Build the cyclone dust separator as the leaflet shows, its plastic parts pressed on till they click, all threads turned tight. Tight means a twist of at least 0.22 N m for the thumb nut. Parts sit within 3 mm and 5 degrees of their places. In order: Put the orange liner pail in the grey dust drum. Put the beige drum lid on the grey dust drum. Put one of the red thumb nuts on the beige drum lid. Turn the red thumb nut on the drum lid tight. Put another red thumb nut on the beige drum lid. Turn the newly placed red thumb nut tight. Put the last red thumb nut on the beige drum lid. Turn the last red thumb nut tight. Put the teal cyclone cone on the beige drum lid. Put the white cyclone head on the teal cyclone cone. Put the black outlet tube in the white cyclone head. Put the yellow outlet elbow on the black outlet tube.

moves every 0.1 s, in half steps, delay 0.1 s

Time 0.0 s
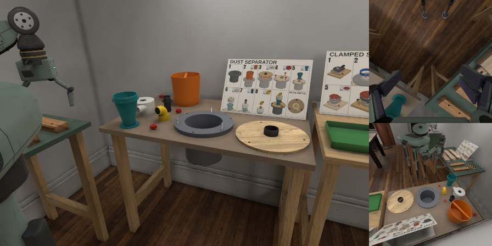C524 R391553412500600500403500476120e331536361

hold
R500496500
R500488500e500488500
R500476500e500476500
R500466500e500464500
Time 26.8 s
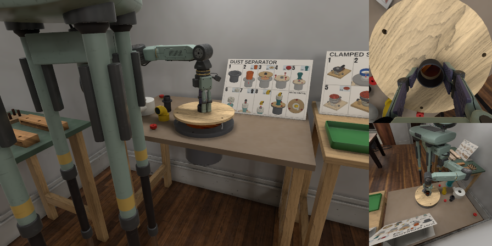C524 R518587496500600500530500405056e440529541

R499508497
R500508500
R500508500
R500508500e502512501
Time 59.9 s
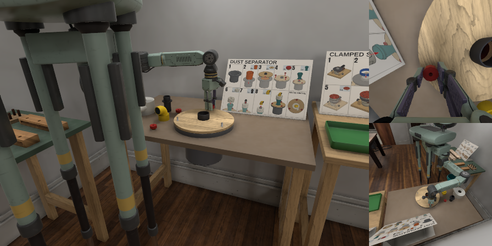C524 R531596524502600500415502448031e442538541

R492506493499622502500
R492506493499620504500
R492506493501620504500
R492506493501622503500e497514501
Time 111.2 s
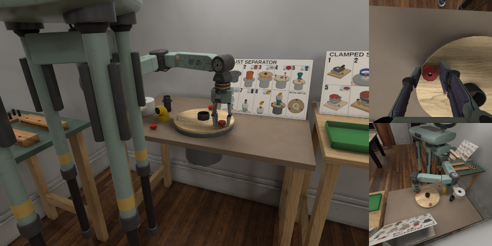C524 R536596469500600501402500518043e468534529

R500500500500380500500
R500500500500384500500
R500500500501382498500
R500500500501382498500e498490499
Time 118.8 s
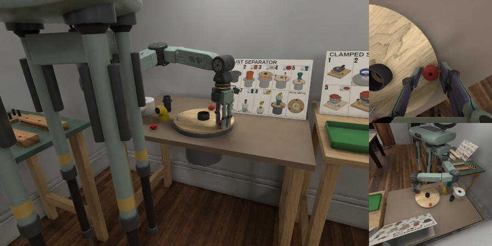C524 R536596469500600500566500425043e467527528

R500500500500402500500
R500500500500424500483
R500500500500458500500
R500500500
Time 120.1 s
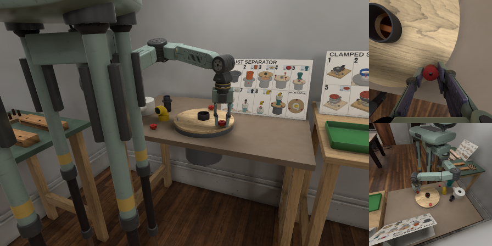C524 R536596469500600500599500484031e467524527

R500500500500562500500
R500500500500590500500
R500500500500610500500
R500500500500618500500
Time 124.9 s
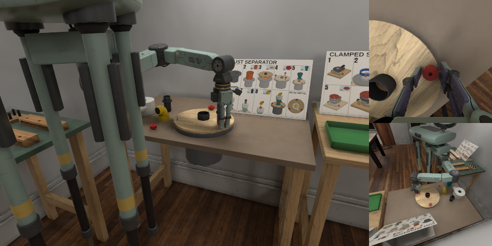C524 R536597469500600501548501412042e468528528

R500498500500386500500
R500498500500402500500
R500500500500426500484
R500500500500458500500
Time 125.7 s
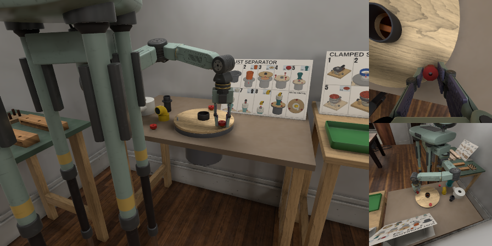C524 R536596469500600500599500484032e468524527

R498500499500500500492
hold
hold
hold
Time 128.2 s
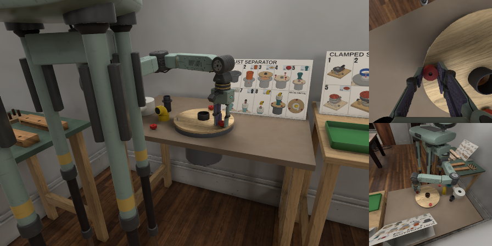C524 R536597470501600500457500590031e468537529

R498502499501618503500
R498502499501616503500
R498502499501598503500
R498502499502578501511
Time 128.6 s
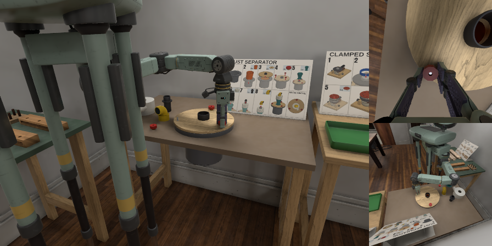C524 R536597470501600500529500596031e468539530

R498502499502542501500
hold
hold
R500498500500492500500
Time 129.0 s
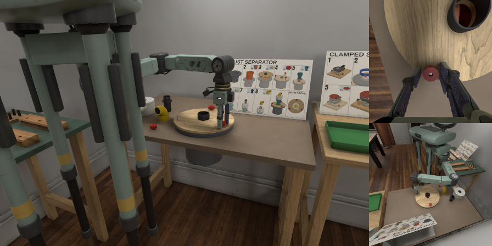C524 R536597469500600500546499589042e468539529

R500498500500460500500
R500500500500422500500
R500502500500398500500e500498500
R500500500500386500500
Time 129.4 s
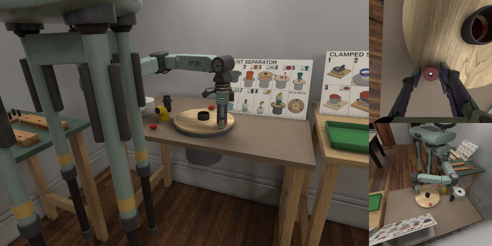C524 R536597469500600501497499600042e468538529

R500500500500382500500
R500500500501382498500
R500500500501382498500e500498500
R500500500498380499500
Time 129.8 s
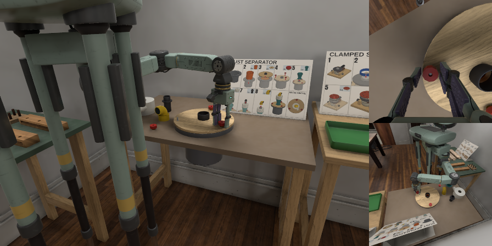C524 R536597469500600501420500561042e468536529

R500500500498382499500
R499500502500382500500
R500500500500380500500
R500500500501382498500
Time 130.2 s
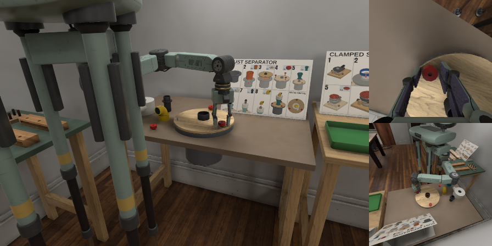C524 R536597470500600500403500476042e468534529

R500500500501380498500
R500498500500382500500
R500500500500380500500e503494497
R500500500500382500500
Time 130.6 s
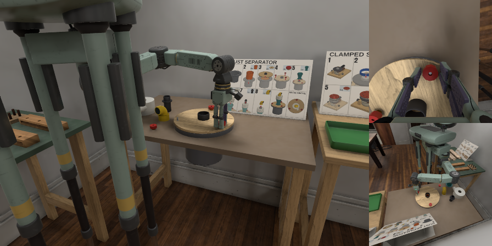C524 R536597470500600501459501409042e468532529

R500500500500382500500
R500500500501382498500
R500500500501384498500
R500500500500380500500
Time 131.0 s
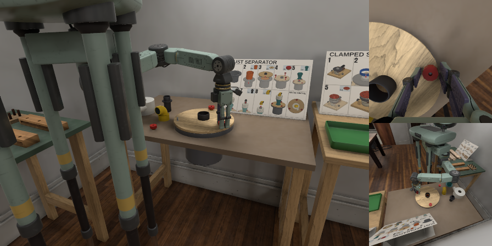C524 R536597470500600501545501411042e468529528

R500500500500382500500
R500500500501384498500e499486497
R500500500501382498500
R500500500498380499500
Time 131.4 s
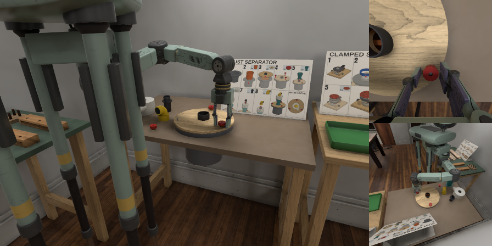C524 R536597470500600501598500479042e468525528

R500498500498388499500
R500500500500406500460
R500500500500446500460
R500500500500482500460
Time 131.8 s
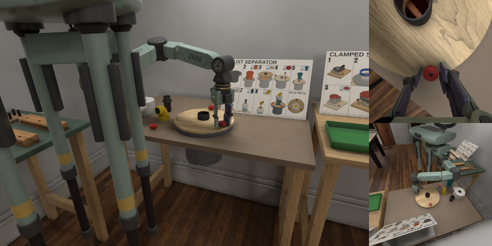C524 R536597469500600500590500544036e468522527

R500500500500498500464
hold
hold
R498500499500500500500
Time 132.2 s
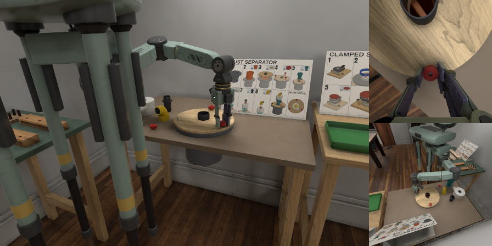C524 R536597470500600500589500545031e468522527

hold
hold
hold
R498500499500532500500
R498500499500568500500e501518504
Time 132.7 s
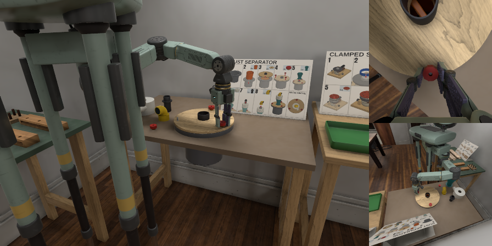C524 R536597470500600500593500537031e467522527

R498500499500594500500
R498500499499604502500
R498500499499612502500
R498500499501612503500
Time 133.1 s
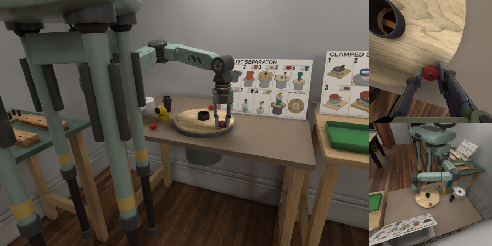C524 R536597470501600500596499474031e467526528

R498500499501612503500
R498500499501612503500
R498500499501612503500
R498500499501612503500
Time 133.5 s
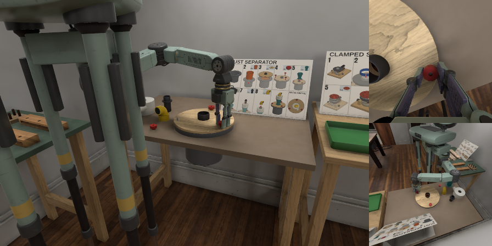C524 R536597470501600500545500411031e467529529

R498500499502614501500
R498500499502610501500
R498500499502612501500e504518499
R498500499502612501500
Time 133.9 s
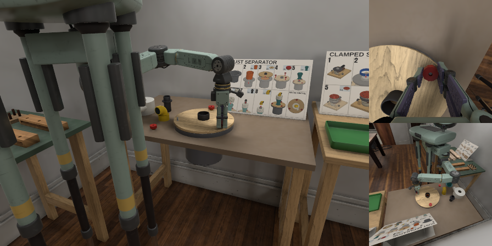C524 R536597470500600500464500407031e468533529

R498500499502614501500
R498500499502612501500
R498500499502614501500
R498500499502610501500
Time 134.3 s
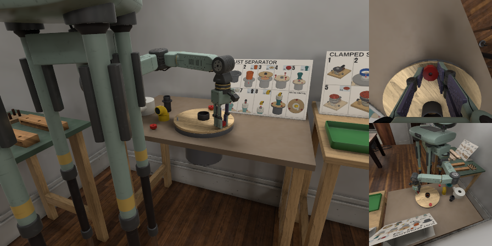C524 R536597470500600500406500466031e468535529

R498500499502610501500
R498500499502610501500
R498500499502614501500
R498500499502610501500
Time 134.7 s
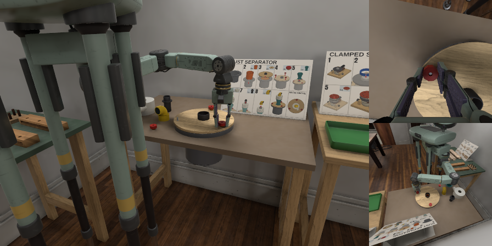C524 R536597470500600500411500546031e468536529

R498500499500600500500
R498500499500586500500
R498500499500574500500
R498500499500564500500
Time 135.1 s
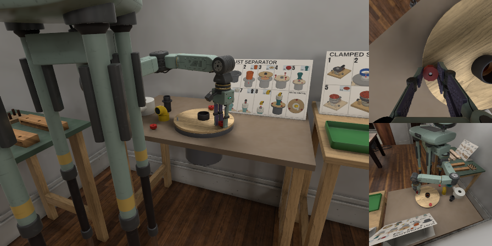C524 R536597470500600500462500592031e468537529

R498500499500556500500
R498500499500548500500
R498500499500542500500
R498500499500536500500
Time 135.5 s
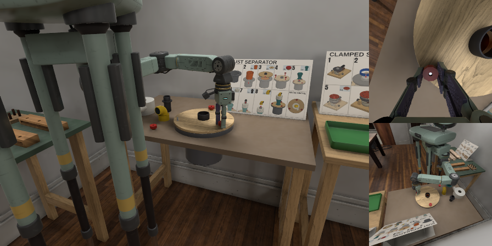C524 R536597470500600500500500600031e468538529

R498500499500522500500
hold
hold
R500500500500500500500
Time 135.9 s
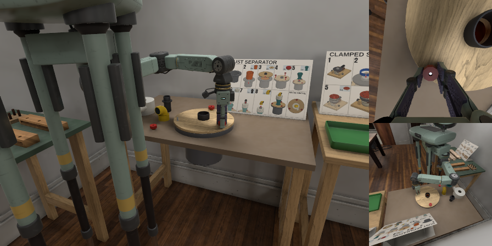C524 R536597470500600500511500599031e468538529

hold
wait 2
R500500500500500500517
hold
hold
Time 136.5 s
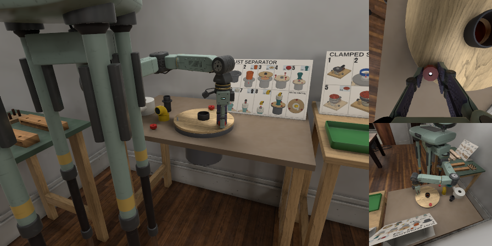C524 R536597470500600500511500599038e468538529

hold
R500498500
R500488500500502500500
R498474499
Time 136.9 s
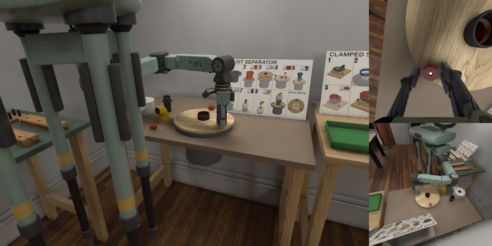C524 R536596469500600500512500599048e468537529

R498458499502482501500
R498448499502458501500
R500446500500442500500
R499452502500436500500
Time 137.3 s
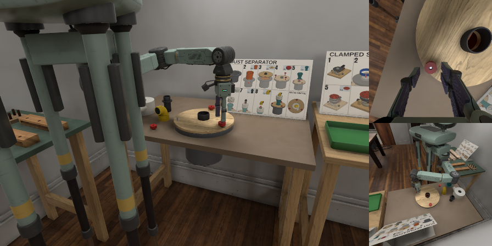C524 R536586469500600501486499599048e468531529

R500458500500440500500
R501466498500450500500
R502476501500466500500
R502484501498478499500
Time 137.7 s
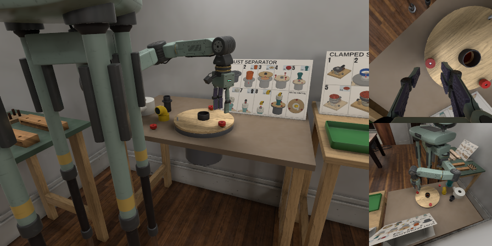C524 R536578469500600501450499587048e468525528

R500492500498486499500
hold
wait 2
R502500501
R503500503 B498501501
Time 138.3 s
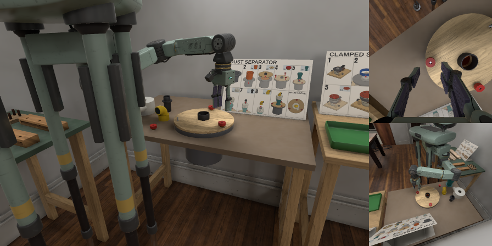C524 R536577469500600500445500583048e467525528

R505500506502502501500 B496502503
R508500507 B494503504
R510500507500502500500 B492503504
R513500511 B490504505
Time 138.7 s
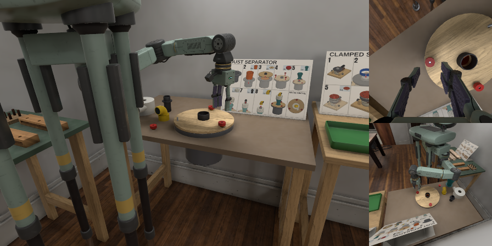C524 R536577470500600501445499584048e466525525

R515500511500502500500 B489504506
R515500511500504500500 B489505507
R517500514 B488505507
R519500514500502500500 B487506507
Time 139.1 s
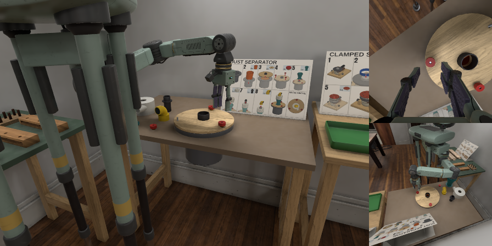C524 R536577470500600500445500584048e462525521

R520500515500504500500 B485506508
R520500515 B485506509
R520500517500504500500 B485506509
R518500516 B486506508
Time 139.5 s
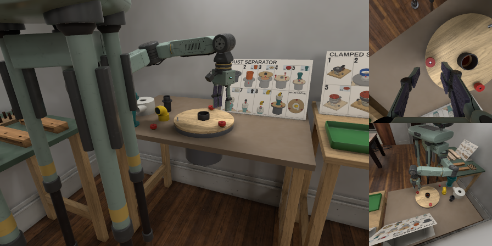C524 R536577470499600500445500584048e458526514

R519500514501502498500 B486506508
R519500514501504498500 B486506508
R519500514 B487506507
R519500514500502500500 B488505507
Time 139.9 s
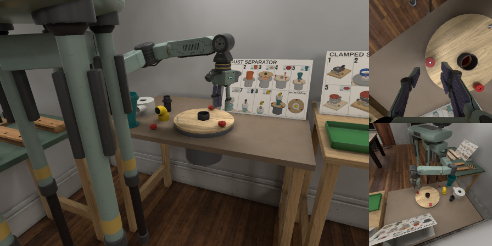C524 R536577470500600500445500584048e455526508

R515500511500502500500 B489504506
R513500511 B490504506
R512500510500502500500 B492504505
R508500507 B493503504
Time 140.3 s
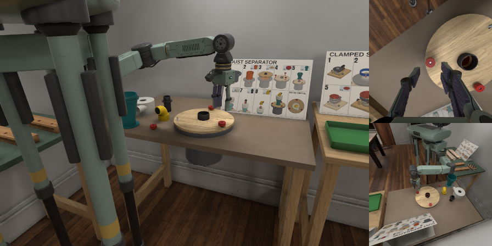C524 R536577470500600500445500583048e453527504

R507500504 B495502503
R505500504 B497501502
hold
hold
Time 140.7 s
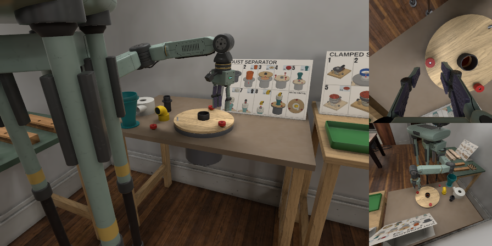C524 R535577470500600500445500583048e452527502

hold
hold
R500482500500490500500
R496468501500476500500
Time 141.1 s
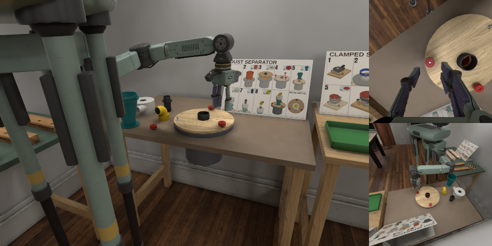C524 R535577470500600500444500583048e452526502

R468474507500456500500
R438492516500438500500
R416506521500430500500
R405518522500428500500
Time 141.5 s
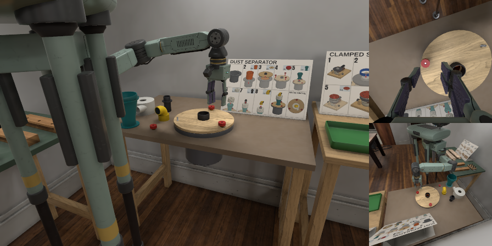C524 R524573473500600500414500551048e441522507

R398522524499424502500
R398522524499424502500
R398522524499426502500
R396524524497424501500
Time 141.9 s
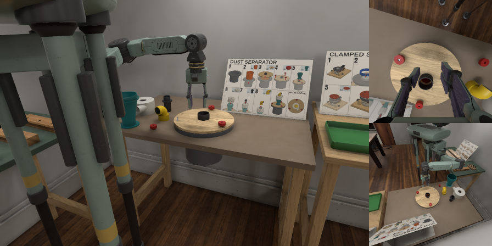C524 R504577477500600501400500503048e418521513

R398522522498426499500
R400522525500426500500
R398522524499424502500
R396522524499424502500
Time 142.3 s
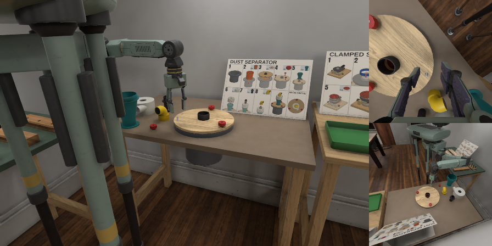C524 R482582482501600500414501449048e394519514

R400522523499426502500
R409524521499432502500
R432532516499450502500
R455540511499468502500
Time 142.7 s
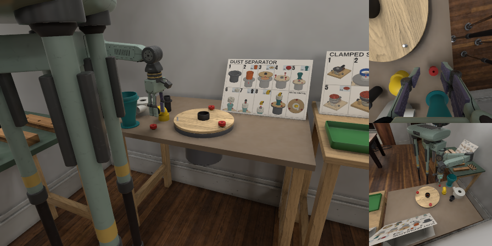C524 R461587487501600500452501412048e372518508

R479536506499484502500
R493528502
R500516500
hold
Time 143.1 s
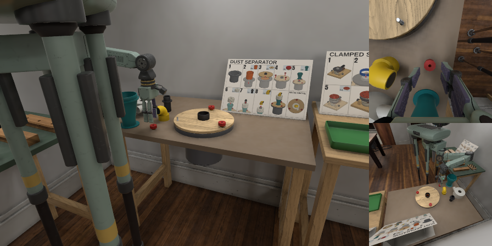C524 R457595488500600500462500408048e370520508

R500500500
hold
R500502500
R502512501
R502524501
